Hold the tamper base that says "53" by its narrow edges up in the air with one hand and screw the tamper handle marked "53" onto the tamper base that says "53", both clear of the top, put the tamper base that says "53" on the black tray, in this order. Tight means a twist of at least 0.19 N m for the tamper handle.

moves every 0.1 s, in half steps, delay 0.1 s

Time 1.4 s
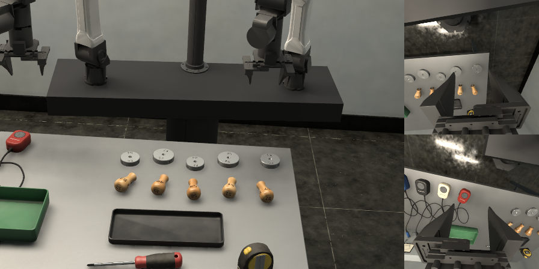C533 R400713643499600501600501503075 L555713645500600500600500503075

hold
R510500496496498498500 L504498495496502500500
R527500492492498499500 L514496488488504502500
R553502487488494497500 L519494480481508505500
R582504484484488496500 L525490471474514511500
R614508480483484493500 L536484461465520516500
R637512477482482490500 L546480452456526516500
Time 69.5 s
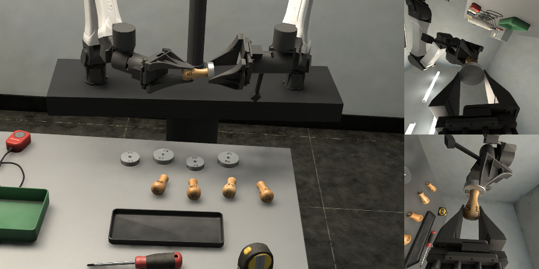C533 R507702623584503445500400494033 L517700630400499491509524403052

L502486486303488485500
L502484484300488486500
L502478484298488485500
L502472484299488483500
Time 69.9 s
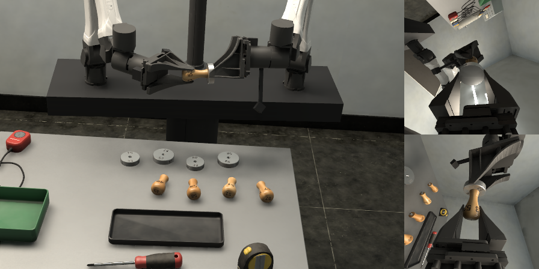C533 R507703623584506446502400493033 L517702631400499491508449414052

L503464488316488484500
L502458494345488487500
L502456496378488492500
L503456499
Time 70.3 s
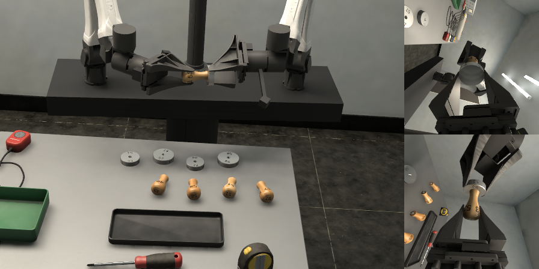C533 R507704624584506446504400496033 L517703631400500491504409459052

L503456497431492499500
hold
L504458495454494502500
L504458495
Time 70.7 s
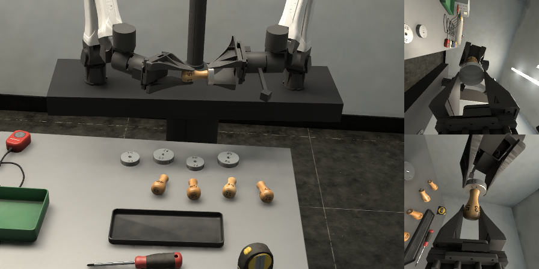C533 R507703623584505446505400498033 L516702631400501490502404471052

R494508493
hold
hold
L504460495464494504523
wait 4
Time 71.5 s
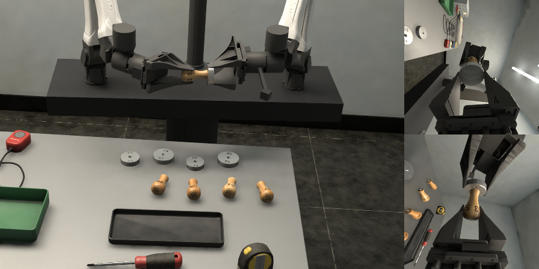C533 R507703623584504446505400499033 L516702631400501490502404472052

hold
hold
hold
R492486499496502494500 L507482503490498502500
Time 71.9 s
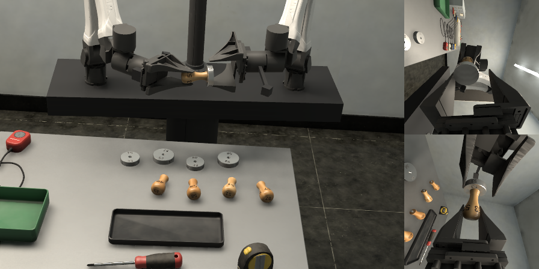C533 R507704623583506445504400495033 L517700631401500489502402480075

R488458504482498492500 L516498509506502500500
R480440500473496493500 L529508508515504500500
R472430490467496495500 L543508505
R463438474469496502500 L560508492
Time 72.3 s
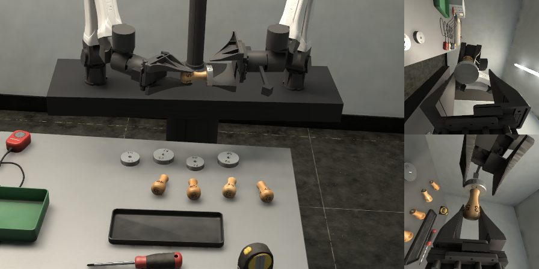C533 R506704623584506446504400496033 L518700631401500490502402479075

R461460458475494513500 L567508480
R465478438479492524500 L568510478
R472484421477490534500 L564508481
R475494409475490544500 L554508486
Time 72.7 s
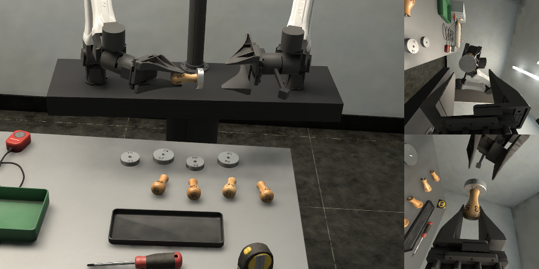C533 R500702617583508445511401503033 L528700627401500487503403477075

R476512401478492552500 L541502491
R474526396481492557500 L526498496
R471532397482492560500 L513498499
R471534397483492562500
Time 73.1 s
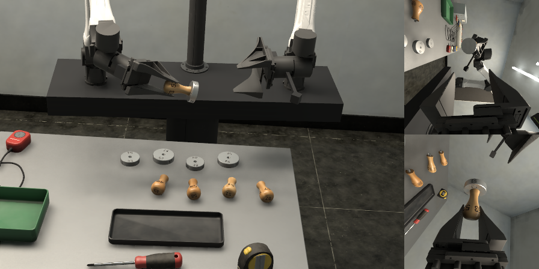C533 R497703602581520445532406512033 L535701625401500488502403476075

R470530396481492561500
R470526396480492563500
R469522398480492563500 L502500494504502500500
R472520400480492563500
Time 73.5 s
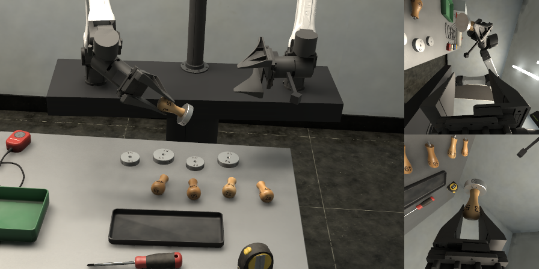C533 R494707586574540445558421521033 L535701626400500490502403475075

R477522404480490563500
R479522405480490563500
R477524404480490563500
R475524403480490563500
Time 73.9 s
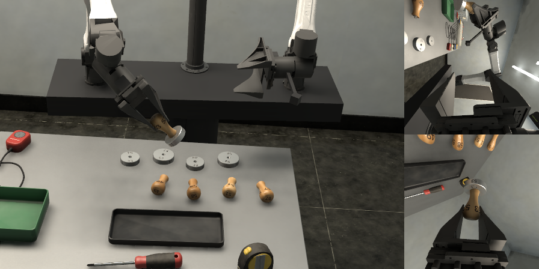C533 R491711572562554444576441528033 L535702626400501490502403474075

R475524403480492563500
R474522402478492562500
R470522405478492564500
R469524409478492564500
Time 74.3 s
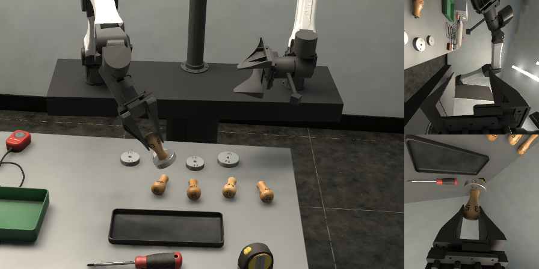C533 R488715560550564441587463533033 L535702626400501490502403474075

R469526418476494564500
R472536432477494560500
R475552451479494556500
R480536464478494547500
